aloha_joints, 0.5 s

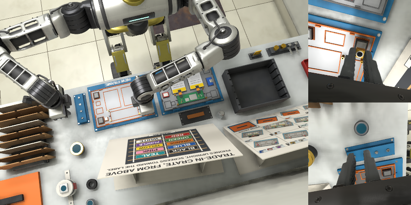R joints 113 81 -99 121 -80 100 -50, 340 -346 80, 0 0 -100, -100 0 0, 16. L joints 110 4 -105 90 -69 78 -9, 392 -52 44, 0 1 -100, 100 -1 0, 15. Torso joints 230. Base. Camera 668 -67 989, -29 5 -96, 25 97 -2
[1.923, 0.070, -1.830, 1.579, -1.211, 1.354, -0.155, 0.14, 1.978, 1.419, -1.729, 2.109, -1.392, 1.747, -0.866, 0.15, 0.230, 0.000, 0.000, 0.000]

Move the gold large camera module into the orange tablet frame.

[1.888, 0.013, -1.844, 1.533, -1.235, 1.330, -0.143, 0.10, 1.978, 1.419, -1.729, 2.109, -1.392, 1.747, -0.866, 0.15, 0.230, 0.000, 0.000, 0.000]
